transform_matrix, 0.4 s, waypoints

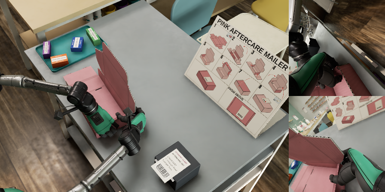R 705 -125 886, -3 90 -44, 97 -9 -24, 49, tips 16 14 125, 21 79 125, 4 79 125, -13 79 122, -27 82 110. L 606 -124 858, 36 25 -90, 3 96 28, 16, tips 14 -27 124, 20 -58 125, 3 -58 126, -12 -60 121, -28 -63 109. Base. Camera 324 -758 1895, 38 50 -78, 80 -60 0
right matrix: 0.256 0.966 -0.027 0.705 0.430 -0.089 0.898 -0.125 0.866 -0.241 -0.438 0.886; gripper: 0.049; thumb: 0.016 0.014 0.125; index: 0.021 0.079 0.125; middle: 0.004 0.079 0.125; ring: -0.013 0.079 0.122; little: -0.027 0.082 0.110
left matrix: -0.931 0.031 0.365 0.606 0.130 0.959 0.251 -0.124 -0.342 0.281 -0.897 0.858; gripper: 0.016; thumb: 0.014 -0.027 0.124; index: 0.020 -0.058 0.125; middle: 0.003 -0.058 0.126; ring: -0.012 -0.060 0.121; little: -0.028 -0.063 0.109
base: 0.000 0.000 0.000

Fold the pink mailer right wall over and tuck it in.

right matrix: 0.267 0.963 -0.032 0.705 0.432 -0.089 0.898 -0.125 0.862 -0.253 -0.440 0.885; thumb: 0.014 0.015 0.124; ring: -0.013 0.080 0.122
left matrix: -0.934 0.043 0.355 0.606 0.123 0.971 0.207 -0.124 -0.336 0.237 -0.912 0.858; gripper: 0.001; thumb: 0.017 -0.053 0.115; index: 0.020 -0.045 0.120; middle: 0.004 -0.047 0.121; ring: -0.012 -0.057 0.121; little: -0.028 -0.062 0.109
